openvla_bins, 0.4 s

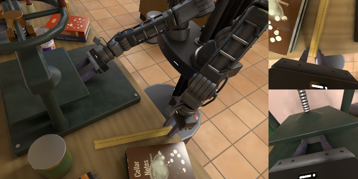R -255 -50 753, -80 60 -1, -52 -70 49, 54. L 138 156 696, -22 63 74, -25 -77 59, 33. Camera 637, 10 -62 -78

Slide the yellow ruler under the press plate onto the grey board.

117 133 123 128 128 128 125 132 106 100 128 128 128 0
